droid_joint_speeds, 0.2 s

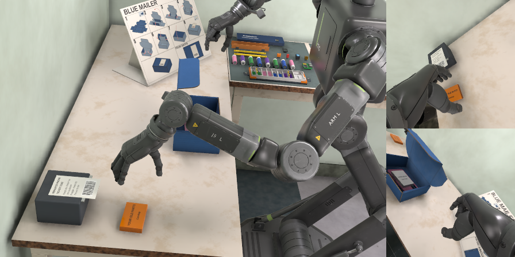R joints 53 93 -64 135 61 -37 30, 369 -293 1002, 15 7 -99, 89 42 17, 34, tips 15 13 124, 15 80 125, 6 44 75, -10 40 66, -22 40 59. L joints 42 38 -21 81 38 -83 15, 565 367 927, -14 -2 -99, -99 -8 14, 78, tips 15 0 125, 21 -93 125, 4 -94 125, -13 -94 121, -27 -94 107. Torso joints 343. Base. Camera 479 1308 1694, -3 -84 -55, -100 -2 9

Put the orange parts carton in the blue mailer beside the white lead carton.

[0.00, 0.00, 0.00, -0.01, 0.01, 0.00, -0.01, 0.64, 0.000, 0.000, 0.000, 0.000, 0.000, 0.000, 0.000, 0.000, 0.000, 0.000, 0.000, 0.000, 0.000, 0.000, 0.000, -0.27, 0.28, 0.26, -0.11, 0.42, 0.67, -0.78, 0.18, 0.000, 0.000, 0.000, 0.000, 0.000, 0.000, 0.000, 0.000, 0.000, 0.000, 0.000, 0.000, 0.000, 0.000, 0.000, 0.000, 0.000, 0.000, 0.00]
